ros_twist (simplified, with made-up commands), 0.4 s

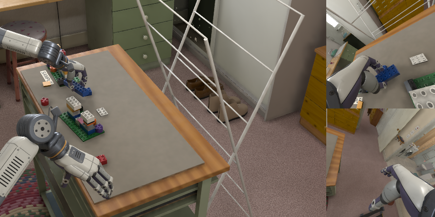R 615 -107 295, 0 0 -100, 100 0 0, 96, tips 15 -12 123, 21 106 124, 4 106 125, -13 107 122, -28 104 102. L 404 629 82, 0 0 -100, -61 -79 0, 28, tips 15 -25 125, 24 -68 125, 7 -69 125, -10 -41 62, -21 -40 56. Base. Camera 855 -947 1214, -5 79 -61, 100 9 4

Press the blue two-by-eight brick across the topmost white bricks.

right_twist: {linear: {x: 0.000, y: 0.000, z: 0.000}, angular: {x: 0.00, y: 0.00, z: 0.00}}
right_gripper: {position: 0.096}
right_thumb: {thumb_x: 0.000, thumb_y: 0.000, thumb_z: 0.000}
right_index: {index_x: 0.000, index_y: 0.000, index_z: 0.000}
right_middle: {middle_x: 0.000, middle_y: 0.000, middle_z: 0.000}
right_ring: {ring_x: 0.000, ring_y: 0.000, ring_z: 0.000}
right_little: {little_x: 0.000, little_y: 0.000, little_z: 0.000}
left_twist: {linear: {x: 0.064, y: -0.176, z: 0.091}, angular: {x: 0.00, y: -0.01, z: -0.16}}
left_gripper: {position: 0.013}
left_thumb: {thumb_x: 0.000, thumb_y: 0.000, thumb_z: 0.000}
left_index: {index_x: 0.000, index_y: 0.000, index_z: 0.000}
left_middle: {middle_x: 0.000, middle_y: 0.000, middle_z: 0.000}
left_ring: {ring_x: 0.000, ring_y: 0.000, ring_z: 0.000}
left_little: {little_x: 0.000, little_y: 0.000, little_z: 0.000}
cmd_vel: {linear: {x: 0.000, y: 0.000}, angular: {z: 0.000}}
